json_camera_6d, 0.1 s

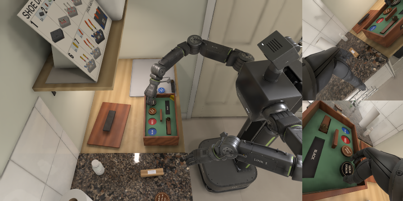R 8 1 1275, 2 62 78, -51 68 -53, 48, tips 13 9 105, 20 69 106, 5 69 105, -9 36 47, -18 35 43. L 216 271 926, 4 63 78, 99 7 -10, 81, tips 13 10 103, 18 -89 104, 3 -90 105, -11 -90 102, -24 -88 86. Base. Camera 1088, -3 -63 -78
{"right": {"position": [0.008, 0.001, 1.275], "rotation": [0.861, 0.386, -0.332, -0.508, 0.679, -0.529], "gripper": 0.048, "thumb": [0.013, 0.009, 0.105], "index": [0.020, 0.069, 0.106], "middle": [0.005, 0.069, 0.105], "ring": [-0.009, 0.036, 0.047], "little": [-0.018, 0.035, 0.043]}, "left": {"position": [0.216, 0.271, 0.926], "rotation": [0.114, -0.776, 0.620, 0.993, 0.066, -0.100], "gripper": 0.081, "thumb": [0.013, 0.010, 0.103], "index": [0.018, -0.089, 0.104], "middle": [0.003, -0.090, 0.105], "ring": [-0.011, -0.090, 0.102], "little": [-0.024, -0.088, 0.086]}, "base": [0.000, 0.000, 0.000]}

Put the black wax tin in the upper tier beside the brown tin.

{"right": {"position": [0.011, -0.038, 1.263], "rotation": [0.838, 0.415, -0.355, -0.545, 0.663, -0.513], "gripper": 0.058, "thumb": [0.013, 0.004, 0.105], "index": [0.020, 0.075, 0.106], "middle": [0.005, 0.074, 0.105], "ring": [-0.009, 0.034, 0.050], "little": [-0.018, 0.035, 0.044]}, "left": {"position": [0.216, 0.271, 0.926], "rotation": [0.114, -0.776, 0.620, 0.993, 0.067, -0.099], "gripper": 0.081, "thumb": [0.013, 0.010, 0.103], "index": [0.018, -0.089, 0.104], "middle": [0.003, -0.090, 0.105], "ring": [-0.011, -0.090, 0.102], "little": [-0.024, -0.088, 0.086]}, "base": [0.000, 0.000, 0.000]}
